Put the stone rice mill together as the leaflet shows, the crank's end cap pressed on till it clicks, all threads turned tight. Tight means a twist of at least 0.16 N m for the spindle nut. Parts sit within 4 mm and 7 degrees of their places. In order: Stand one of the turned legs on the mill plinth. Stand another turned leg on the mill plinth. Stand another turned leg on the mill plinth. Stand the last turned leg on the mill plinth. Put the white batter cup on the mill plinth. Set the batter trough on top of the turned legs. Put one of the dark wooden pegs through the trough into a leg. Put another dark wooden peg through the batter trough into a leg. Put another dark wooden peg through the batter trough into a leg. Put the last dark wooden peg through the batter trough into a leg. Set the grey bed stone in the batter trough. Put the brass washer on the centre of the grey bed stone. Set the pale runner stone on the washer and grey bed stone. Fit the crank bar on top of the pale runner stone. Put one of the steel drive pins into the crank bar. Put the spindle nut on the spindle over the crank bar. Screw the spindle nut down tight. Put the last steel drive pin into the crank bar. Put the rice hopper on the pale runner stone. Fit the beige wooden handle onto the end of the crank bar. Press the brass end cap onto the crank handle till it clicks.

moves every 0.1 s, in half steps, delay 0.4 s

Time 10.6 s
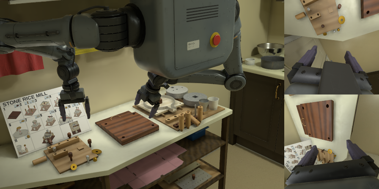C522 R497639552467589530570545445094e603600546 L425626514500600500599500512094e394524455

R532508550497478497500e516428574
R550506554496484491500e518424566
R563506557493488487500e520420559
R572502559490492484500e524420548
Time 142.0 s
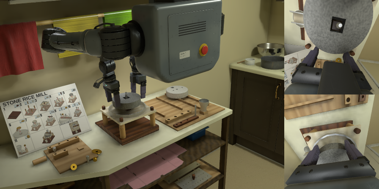C522 R489642611494600496560501420082e554540637 L456643588505600504557500418082e409543534

R474516484 L525516521
R472512484 L524510521
R472506484 L524504521
L524496521
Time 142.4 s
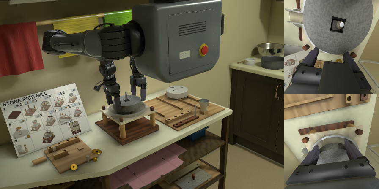C522 R489647611494600496560501420082e554544637 L456647587505600504557500418082e410545535

hold
hold
R483494490495498512504 L513494513508502492504
R493494497 L504494507
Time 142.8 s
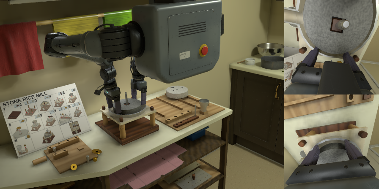C522 R489652611494600496560500420082e553547637 L456652587505600504557500418082e410548535

R503494503 L494494499
R511494510e524492507 L486494493
R511498510 L488498491
R505500503
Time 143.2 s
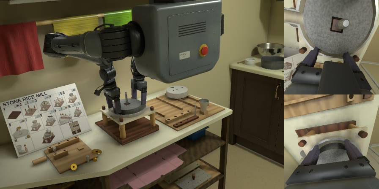C522 R489652611492600495560501420082e554547637 L456652587507600505557500418082e410548535

hold
hold
hold
hold
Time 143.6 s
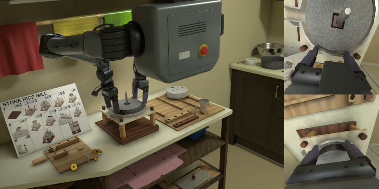C522 R491651612489599494560502420086e559546638 L454651586509599508557501418086e407548530

hold
hold
R500500502
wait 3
R502474500 L502474500
R504446501 L499454496500498500474
R523430511501500498500 L489462478497496503500
R547426518503500493500 L481486453494492508500
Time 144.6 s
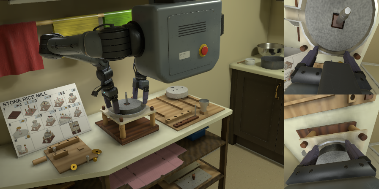C522 R491652612489599493560502420086e559546638 L454651586509599508557501418086e407548530

R570434527503500493500e561450506 L472518433490488511500e487496480
R582446532503502493500e575456503 L465544422489486513500
R590454534504502491500e582466501 L465558420490484517500
R592460534504500491500e581472495 L465564420488482517500
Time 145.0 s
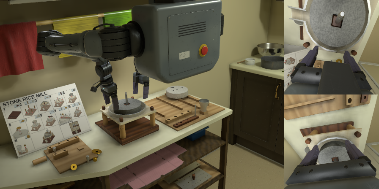C522 R493642613489599494560502420086e563540639 L453645584508599507558501419086e405544528

R593466536504500491500e582476491 L465566422490482517500
R588476535504500491500 L466566424490484517500
R570496527 L468568427490484517500
R547512518501500498500 L471570437492484516500
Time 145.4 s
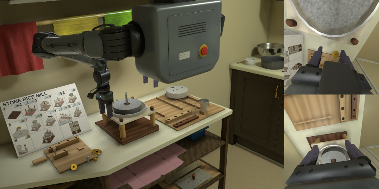C522 R510629620495600497560501420086e579531640 L446653568498600500566502425060e402547523

R525512509 L479560456495490512500
L490546476
L496524491500500502500
L497506497
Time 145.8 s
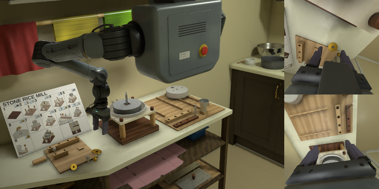C522 R529624627500600500560500420086e597528638 L439668551486599491575505434060e402555521

hold
hold
hold
hold
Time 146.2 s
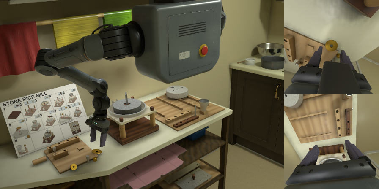C522 R532625628500600500560500420086e599529637 L436678544481597488578508438060e404562520

hold
L500516500494498508500
L498532500489498513500
L498540500
L493538496497500503500
L490530492e506526490
L495522497e500522484
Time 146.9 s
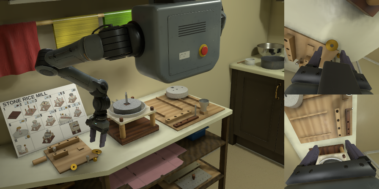C522 R532625628500600500560500420086e599529637 L435679544478597486578508438060e405564522

hold
L498502500
hold
L500502500500500502460
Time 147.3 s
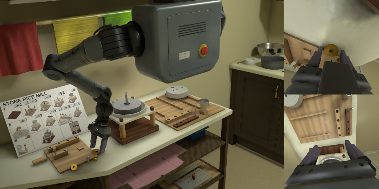C522 R532625629500600500560500420086e599529637 L434687544475595482578509438060e409570524

L500502500500500502460
L500502500502500500460
L498502500502500500460
L498500500500500502490
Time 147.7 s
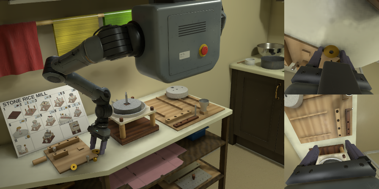C522 R532625629500600500560500420086e599529637 L434689543475595482578509438060e409571523

L498500500500500502490
L500500500500500500490
hold
hold
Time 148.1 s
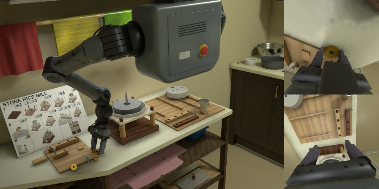C522 R532625628500600500560500420086e599529637 L434689543475595482578509438049e409571523

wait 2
L500478502
L503452505
L510430516501504496500
L518416524502506491500
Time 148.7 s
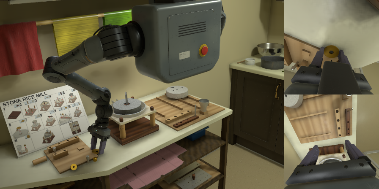C522 R532625629500600500560500420086e599529637 L434689543474595482578509438049e409572523

L525414537504508491500e488446509
L533418546504508491500e498438527
L539422552504508489500e506436535
L541426558504508489500e514432542
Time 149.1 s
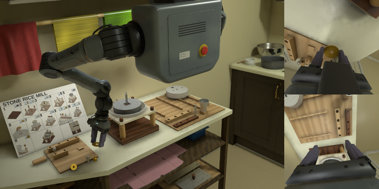C522 R532625628500600500560500420086e599529637 L436677546476596484577508436049e406566522

L541430560504508491500e518430543
L543432562504508491500e518444535
L543434562504508491500e519454528
L544436564504508491500e526446533
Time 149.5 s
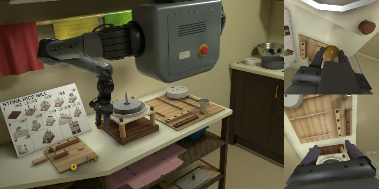C522 R532625629500600500560500420086e599529637 L443658556483598489573505432049e405553527

L547438567504508491500e529444534
L547440569506508490500e530458530
L547442569506508490500
L549446567506508490500
